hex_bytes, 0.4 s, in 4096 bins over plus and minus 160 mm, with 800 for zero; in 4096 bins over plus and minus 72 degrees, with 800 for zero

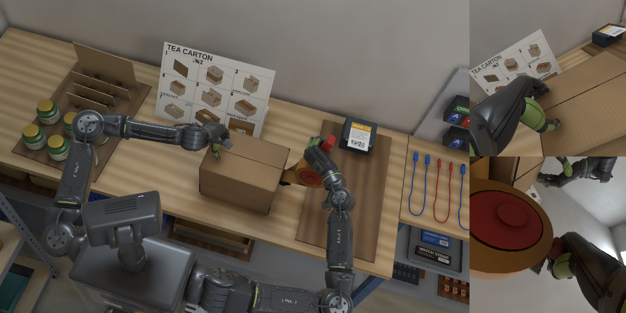R 358 1251 838, 32 4 95, -94 -12 32, 0, tips 10 54 110, 20 35 77, 5 37 77, -8 26 76, -19 27 76. L 51 1373 870, 24 97 -3, -31 5 -95, 67, tips 16 -8 124, 21 -90 126, 4 -91 125, -12 -88 121, -28 -93 108. Base. Camera 1582, 6 85 52, 100 -7 0

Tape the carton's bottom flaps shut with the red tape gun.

8038387F9800800800FFF8008008008008008008008008008008008008047EC7CF800800800800800800426800800800800800800800800800800800800800800800800800800
